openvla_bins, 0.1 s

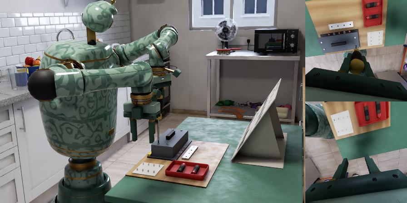R -31 120 1156, 4 97 24, 92 6 -38, 50. L 21 14 1392, 2 98 21, -68 17 -71, 29. Base. Camera 568, -3 -97 -24

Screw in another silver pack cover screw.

128 128 128 128 128 128 116 128 128 128 129 172 138 0 128 128 128
